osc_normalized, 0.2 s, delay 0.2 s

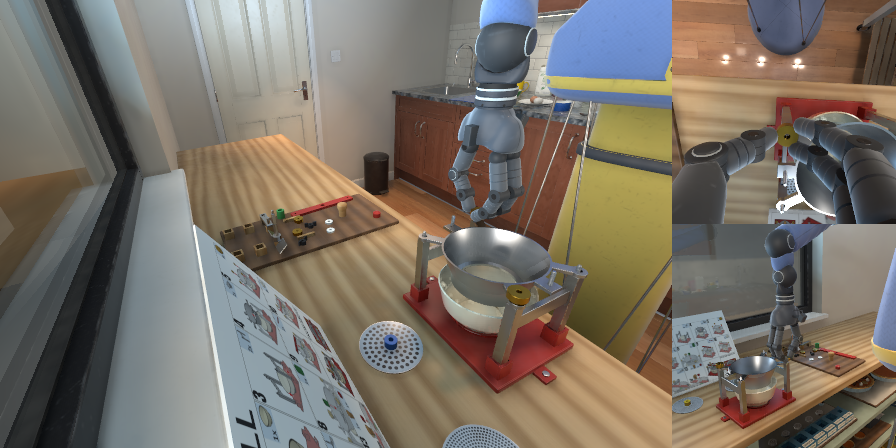R 538 -55 177, 0 0 -100, 13 99 0, 15, tips 0 -19 176, 15 20 178, -15 16 177. Base. Camera 1030 261 455, -44 -75 -49, -84 54 -6

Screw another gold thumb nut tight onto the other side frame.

[-0.007, 0.005, 0.000, 0.002, 0.000, -0.553, 1.00, 0.000, 0.000, 0.000, 0.000, 0.000, 0.000, 0.000, 0.000, 0.000, 0.000, 0.000, 0.000]
